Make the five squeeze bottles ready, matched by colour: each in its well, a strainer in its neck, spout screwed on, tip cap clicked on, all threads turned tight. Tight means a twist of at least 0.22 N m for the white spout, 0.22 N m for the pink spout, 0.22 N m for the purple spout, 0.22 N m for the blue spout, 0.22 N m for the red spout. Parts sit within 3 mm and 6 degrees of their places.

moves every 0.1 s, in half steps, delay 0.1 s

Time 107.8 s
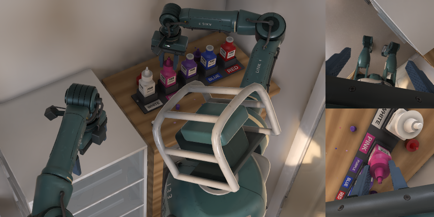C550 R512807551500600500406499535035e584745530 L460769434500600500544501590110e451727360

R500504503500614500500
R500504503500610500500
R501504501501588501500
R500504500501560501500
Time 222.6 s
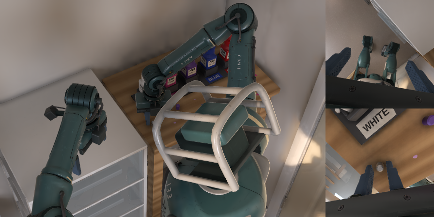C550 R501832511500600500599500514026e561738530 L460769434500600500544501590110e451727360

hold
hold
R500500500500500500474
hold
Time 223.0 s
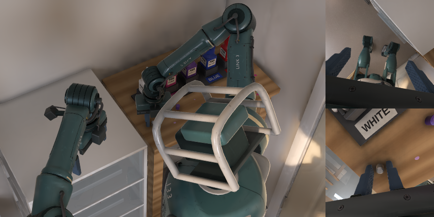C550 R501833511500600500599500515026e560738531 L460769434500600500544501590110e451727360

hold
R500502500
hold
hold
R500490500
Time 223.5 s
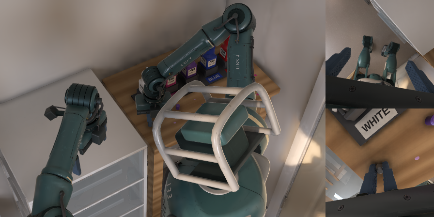C550 R500833511500600500599500515013e560738531 L460769434500600500544501590110e451727360

R500476500
R500454500
R499436501
R497424509
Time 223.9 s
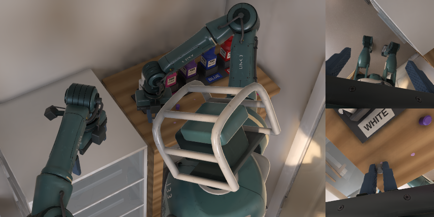C550 R501826511500600500599500515013e563737530 L460769434500600500544501590110e451727360

R496418521
R492416543501498499500
R487416562
R484418579500498500500
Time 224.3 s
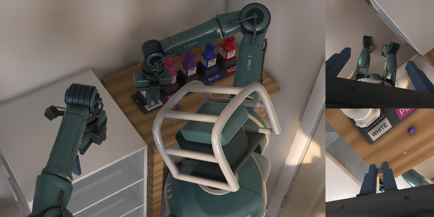C550 R499809517500600500599500516013e570735527 L460769434500600500544501590110e451727360

R484424588500498500500
R487438585
R487456574501498499500
R491478552
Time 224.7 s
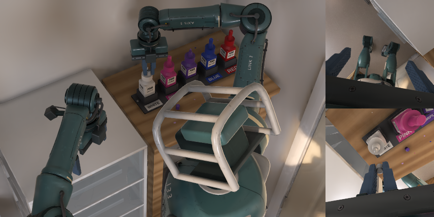C550 R496794534500600499599500517013e571734527 L460769434500600500544501590110e451727360

R493494533
R497500514
R499500504
hold
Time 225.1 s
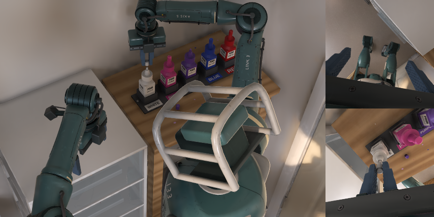C550 R495792540500600500598500517013e568734527 L460769434500600500544501590110e451727360

hold
R500506500
R503512500
R503518500
R500520500
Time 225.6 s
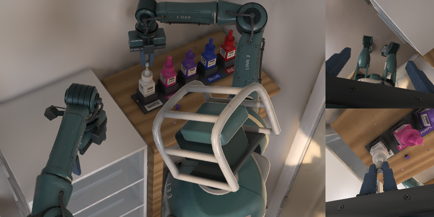C550 R495794540500600500598500517013e568735528 L460769434500600500544501590110e451727360

R500518500
R500514500
hold
hold
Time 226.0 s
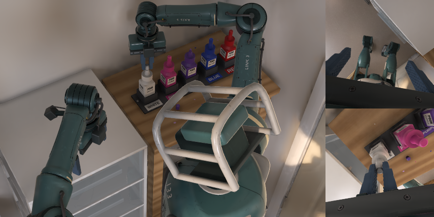C550 R495797540500600500599500517013e568736528 L460769434500600500544501590110e451727360

hold
R500508500
R500518500
R500522500
R501528501
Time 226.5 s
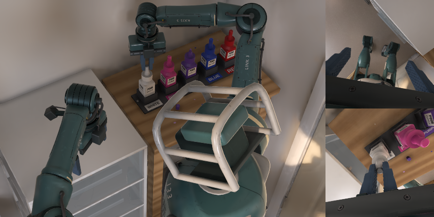C550 R495797540500600501598500517013e568736529 L460769434500600500544500590110e451727360

R501532501
R501532501
hold
hold
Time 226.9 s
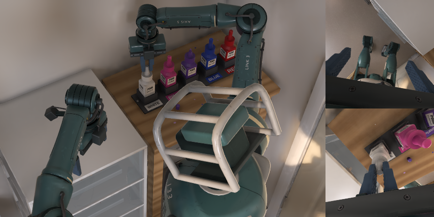C550 R495799540499600501598501517014e568736529 L460769433500600500544500590110e451727360

hold
R501510501
R500502500499500499513
R500500500
hold
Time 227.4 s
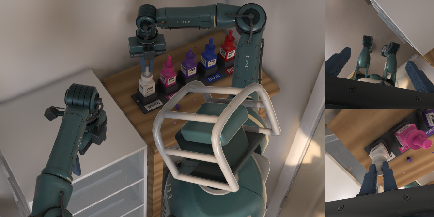C550 R495799541500600500598500517017e568737529 L460769434500600500544501590110e451727360

hold
R500496500
R500482500
R500466500
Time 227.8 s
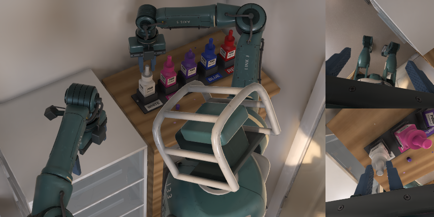C550 R495799540500600500598500517026e568736529 L460769434500600500544501590110e451727360

R503462500
R510468496
R532482484
R559498474
